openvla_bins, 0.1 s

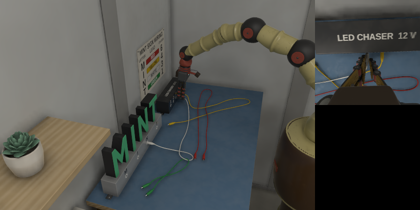R 146 -56 1709, -5 83 56, 35 -51 79, 10. Base. Camera 909, -4 -85 -52

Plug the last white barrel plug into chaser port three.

126 128 129 128 127 129 1 128 128 128
